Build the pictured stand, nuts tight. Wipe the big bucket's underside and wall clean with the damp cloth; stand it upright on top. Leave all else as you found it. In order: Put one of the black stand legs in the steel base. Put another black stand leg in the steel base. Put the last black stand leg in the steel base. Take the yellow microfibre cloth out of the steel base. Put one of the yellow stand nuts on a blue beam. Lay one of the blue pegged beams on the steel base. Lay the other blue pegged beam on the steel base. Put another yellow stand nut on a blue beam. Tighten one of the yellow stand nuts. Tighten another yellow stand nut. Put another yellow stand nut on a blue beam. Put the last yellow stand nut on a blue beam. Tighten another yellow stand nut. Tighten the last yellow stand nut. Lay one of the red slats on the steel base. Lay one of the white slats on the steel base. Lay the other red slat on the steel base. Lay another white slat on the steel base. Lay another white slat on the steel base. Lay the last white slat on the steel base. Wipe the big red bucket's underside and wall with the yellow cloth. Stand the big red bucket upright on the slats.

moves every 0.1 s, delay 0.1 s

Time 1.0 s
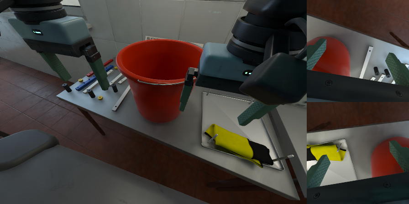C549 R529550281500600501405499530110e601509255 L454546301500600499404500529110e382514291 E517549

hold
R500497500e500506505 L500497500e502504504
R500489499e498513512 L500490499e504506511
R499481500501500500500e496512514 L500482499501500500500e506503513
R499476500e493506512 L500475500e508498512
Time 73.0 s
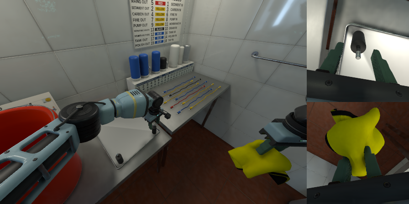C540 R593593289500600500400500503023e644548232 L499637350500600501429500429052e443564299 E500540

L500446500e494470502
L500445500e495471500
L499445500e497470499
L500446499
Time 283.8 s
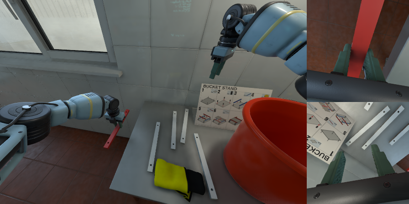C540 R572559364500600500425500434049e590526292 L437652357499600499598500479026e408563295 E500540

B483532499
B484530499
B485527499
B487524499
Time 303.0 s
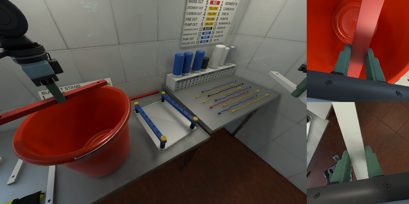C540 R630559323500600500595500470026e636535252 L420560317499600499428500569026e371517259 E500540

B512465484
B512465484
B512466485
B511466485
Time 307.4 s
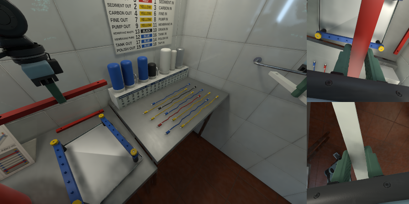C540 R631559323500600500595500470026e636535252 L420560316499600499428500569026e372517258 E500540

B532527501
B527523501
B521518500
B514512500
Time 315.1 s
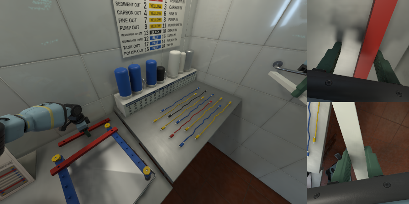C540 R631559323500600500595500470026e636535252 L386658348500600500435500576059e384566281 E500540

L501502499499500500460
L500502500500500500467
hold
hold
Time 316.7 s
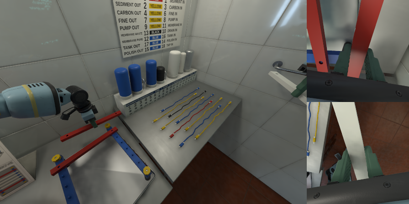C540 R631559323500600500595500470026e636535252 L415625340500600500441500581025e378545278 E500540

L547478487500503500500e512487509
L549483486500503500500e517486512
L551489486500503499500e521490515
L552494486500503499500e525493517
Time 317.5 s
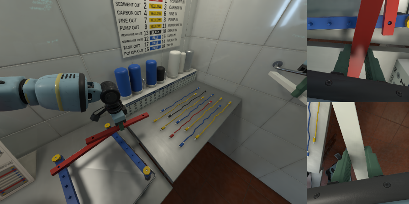C540 R631559323500600500595500470026e636535252 L459616328500600500447500585025e395537289 E500540

L552504486500503499500e538499516
L551505486500503499500e539500514
L551507485500503500500
L552509485500503500500
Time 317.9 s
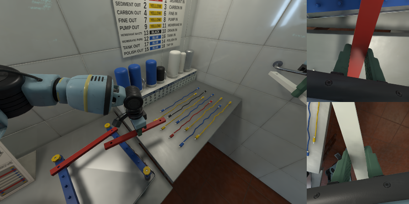C540 R631559323500600500595500470026e636535252 L479617323500600499451501587025e411537296 E500540

L551511486500503499500
L549510486500503499500e544509506
L542509488e539505503
L533507490500502500500
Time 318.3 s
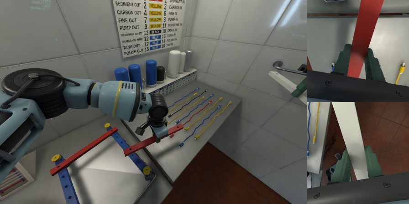C540 R630559323500600500595500470026e636535252 L504622316500600499455501589025e431541300 E500540

L517504495
L505500499
hold
hold
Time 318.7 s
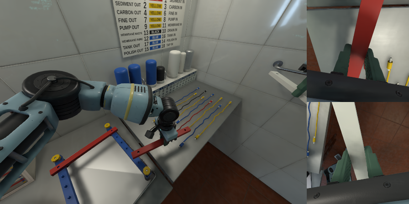C540 R631559323500600500595500470026e636535252 L510623314500600499456501590025e439542300 E500540

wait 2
L500500500 B496500503
B484500513
B469499525
B456498536
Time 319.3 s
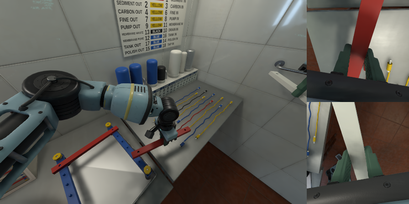C540 R630559322500600500595500470026e635535251 L510624314500600499456501590025e439542299 E500540

B449497541
L500498497501500500500 B449497540
B456498534
B470499525
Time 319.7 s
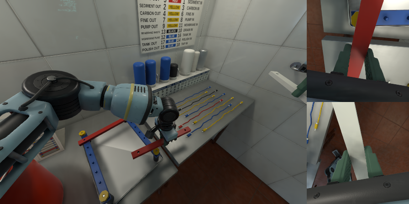C540 R631558323500600501595500469026e635535252 L510623314500600499456501590025e438542297 E500540

B487500512
B497504507
B500511514
B497519527
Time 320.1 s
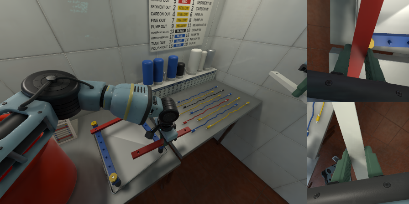C540 R630559323500600501595500469026e635535253 L510623314500600500456500590025e439542301 E500540

B493525536
B491528540
B492527539
B494522533
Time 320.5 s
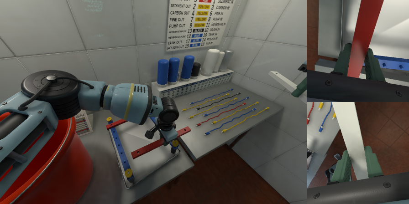C540 R630559323500600500595500470026e633535254 L510623314500600500456501590025e436542299 E500540

B495516523
B498507511
hold
hold
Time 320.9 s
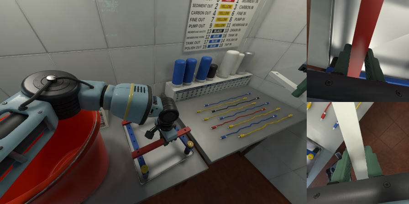C540 R631559322500600500595500469026e636535252 L510623314501600499456501590025e440542300 E500540

hold
hold
hold
hold
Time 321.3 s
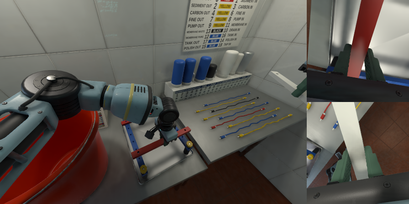C540 R631559323500600500595500469026e636535252 L510623314500600500456500590025e439542300 E500540

hold
L501513499
L501525499
L501519499499499500500
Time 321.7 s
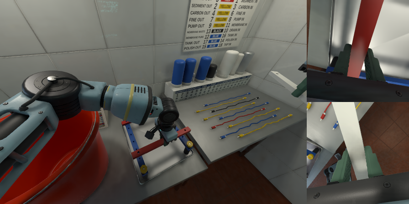C540 R630559323500600500595500470026e636535252 L510625314500600500456500590025e439543300 E500540

hold
L500500500500500500500
hold
hold
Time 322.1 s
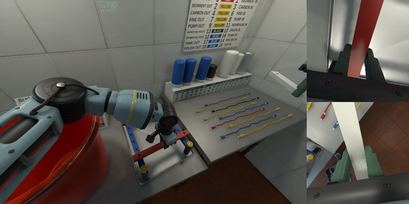C540 R630559323500600500595500470026e636535252 L511630314500600499456501590025e440547300 E500540

L500499500
hold
L500498500
hold
hold
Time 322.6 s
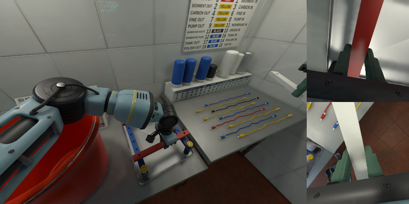C540 R631559323500600500595500470026e636535252 L511630314500600499456501590025e441547300 E500540

hold
L499506501
L498512502501501500500
L499514502
L500512501
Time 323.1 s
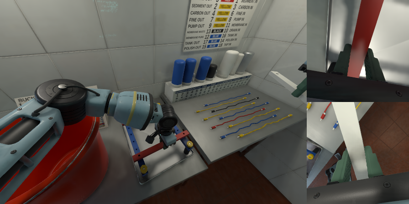C540 R630559323500600500595500470026e636535252 L510632314500600499456501590025e440548301 E500540

L500508500
hold
hold
R487507503500493500500 L500501500
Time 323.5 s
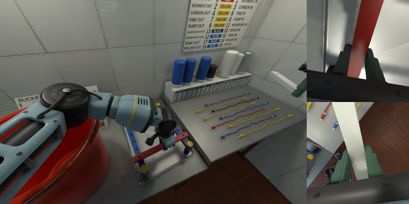C540 R630559323500600500595500470026e636535252 L510636314500600500457500590025e441551300 E500540

R474514506500486500500 L500503500
R468517507500483500500 L500503500
R466518508500483500500 L500502500500500500515
R465519508500482500500 Le502498500
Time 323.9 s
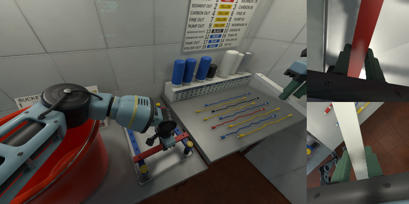C540 R623563324500600500599500483026e635537254 L510637314500600500457500590025e441551301 E500540

R465519508500481501500
R465519507500482501500
R465519507500482500500
R465518508500482500500e492501513
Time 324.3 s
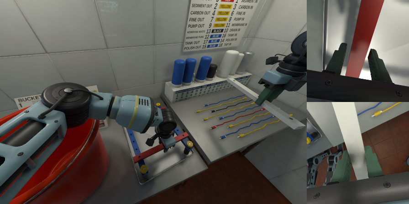C540 R606572328500600500599500514026e633539259 L510637314500600500457500590040e442550300 E500540

R465519508500482501500e491501514
R466518508501482501500
R465519508500482500500 L500497500
R465518508500482500500 L500481500
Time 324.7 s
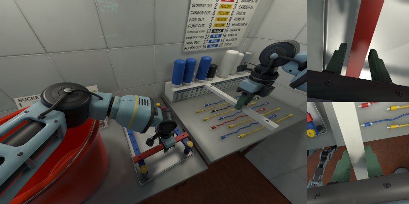C540 R590581332500600500591500541026e628540266 L510637314500600500457500590040e442550300 E500540

R465518508500482500500 L499465500
R466518508501482500500 L499454500e494471498
R466519507501482501500 L500451499
R466519507500482501500 L501449500
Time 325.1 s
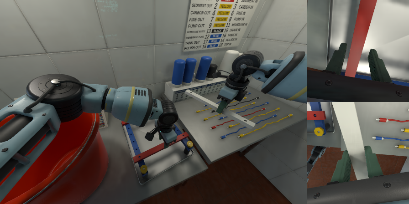C540 R577588335501600500578500562026e622542275 L510627314500600500456500590040e439542300 E500540

R466519508500482500500 L500450500
R465518509500482500500 L499449500e496471494
R465518508500482500500e477505518 L499450499
R466518507500482500500 L498450499
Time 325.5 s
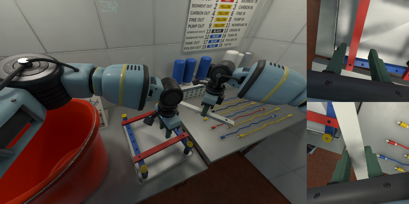C540 R559598339500600500555500584026e612546283 L510601314500600500456500590040e437530298 E500540

R465518508501482501500 L494450499
R465520508500482501500 L483455498
R466518508500482500500 L473459497
R465518507501482500500 L463470496e467484490
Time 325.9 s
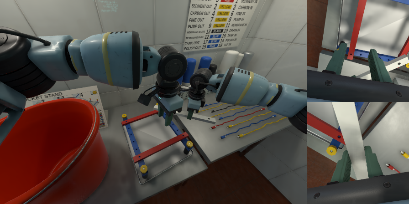C540 R544607343500600500529500596026e601549291 L506580314500600500456500590040e432520295 E500540

R465519507501482501500 L455481495e459488488
R465519508500482501500 L451490494
R465518508500482500500 L449496494
R465518508500482500500 L449500494
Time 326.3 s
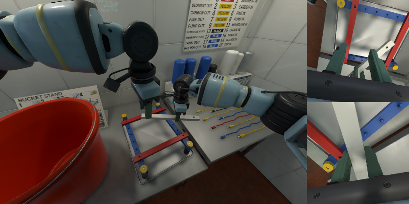C540 R529615346500600500501500600026e588554297 L488570312500600500456500590040e414515290 E500540

R465519508500482500500 L449500494e455504481
R465519508501482500500 L449500494e457504478
R466518507501482501500 L449500493e458507476
R471515506500484501500 L449500493e461510475
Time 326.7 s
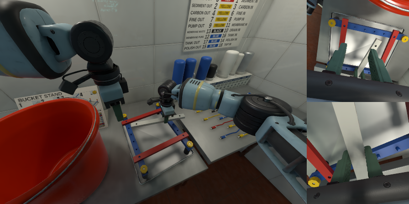C540 R513624349501600500474500596026e571559300 L465570309501600500457500590040e393517281 E500540

R477512506500488500500 L450500494e463511473
R487507503501494500500 L458500495
R496502501 L468500496500500501500
L483499498
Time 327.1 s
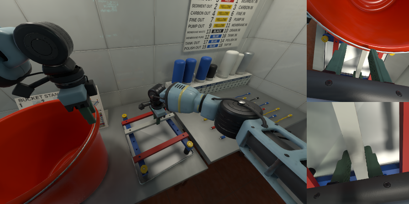C540 R503629352500600500457500590026e560562300 L445570306501600500457501590040e377522270 E500540

hold
R500499500499500500500 L500500500
hold
hold
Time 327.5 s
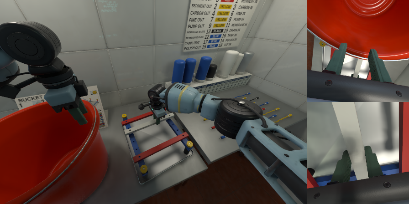C540 R503629352500600500457500590026e559562300 L440570305500600500457500590040e374524267 E500540

R500506499
R500512499501499501500
R500514499
R500512500
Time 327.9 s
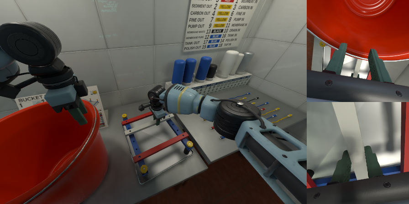C540 R503632352500600501456499590026e559564300 L440570305500600500457500590040e374524267 E500540

R500507500
hold
hold
R500502500 L500489500
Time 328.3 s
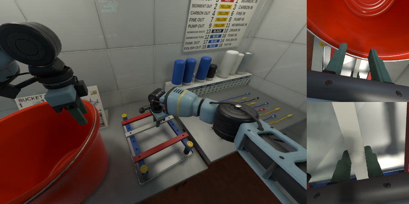C540 R503635351500600501456499590026e559565300 L440570305500600500457500590040e374524267 E500540

R500504500 L500478500
L501476500
R500502500500500500510 L500481500
L500489500
